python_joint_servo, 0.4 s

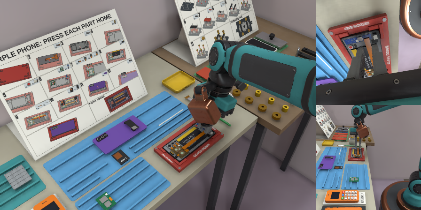R joints 46 -9 122 14 73 -119, 416 -291 35, 10 24 -97, -93 37 0, 15. Camera 264 336 702, 32 -66 -68, -90 -44 0
arm.servo_j([0.801, -0.151, 2.125, 0.247, 1.281, -2.076])
arm.gripper.move(0.015)

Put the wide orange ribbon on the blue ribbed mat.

arm.servo_j([0.801, -0.148, 2.131, 0.245, 1.277, -2.091])
